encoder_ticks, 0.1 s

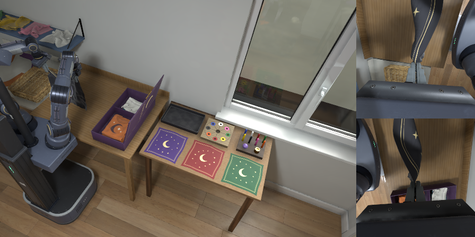R joints -58 1 -28 95 -14 81 -61, 372 -124 404, 16 14 -98, 99 1 17, 2. L joints -25 4 11 95 -23 85 -52, 370 119 400, 17 0 -99, -99 -2 -17, 2. Torso joints 493. Base. Camera -639 -1207 1564, 64 21 -74, 39 -92 7
1394,2064,1728,3132,1885,2972,1349,2,1759,2095,2169,3128,1792,3017,1457,2,493,0,0,2048

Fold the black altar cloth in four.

1390,2064,1725,3132,1885,2972,1348,0,1757,2094,2167,3128,1792,3017,1456,0,488,0,0,2048
